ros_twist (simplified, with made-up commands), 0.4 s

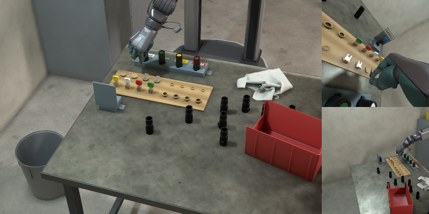R 776 -124 61, -11 -24 -97, 94 -34 -2, 0, tips 15 38 124, 19 51 120, 6 37 87, -9 31 78, -19 32 71. Base. Camera 2237 465 1192, -71 -25 -66, -31 95 -3

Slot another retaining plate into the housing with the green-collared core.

twist: {linear: {x: 0.067, y: -0.034, z: -0.076}, angular: {x: -0.01, y: -0.02, z: -0.01}}
gripper: {position: 0.000}
thumb: {thumb_x: 0.000, thumb_y: 0.000, thumb_z: 0.000}
index: {index_x: 0.000, index_y: 0.000, index_z: 0.000}
middle: {middle_x: 0.000, middle_y: 0.000, middle_z: 0.000}
ring: {ring_x: 0.000, ring_y: 0.000, ring_z: 0.000}
little: {little_x: 0.000, little_y: 0.000, little_z: 0.000}
cmd_vel: {linear: {x: 0.000, y: 0.000}, angular: {z: 0.000}}
